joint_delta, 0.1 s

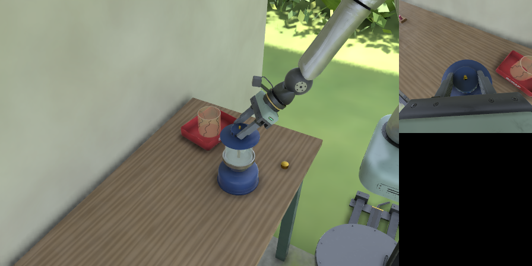R joints -19 20 15 130 4 -15 -10, 489 293 230, 58 42 -70, 59 -81 0, 51. Torso joints 580. Base. Camera 117 1059 940, 43 -63 -65, -85 -53 -5

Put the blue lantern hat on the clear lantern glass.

R500500500500500500500532 B500500500
